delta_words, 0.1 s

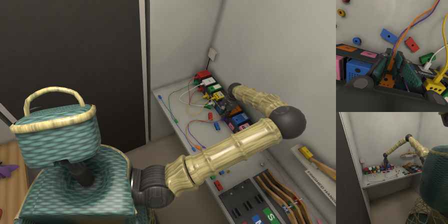R 439 1079 779, 0 100 0, -46 0 89, 13. Base. Camera 1180, 5 81 58, 100 -6 0

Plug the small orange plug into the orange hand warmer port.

R right 5 away 3 tipaway 0 close 6 B500500500
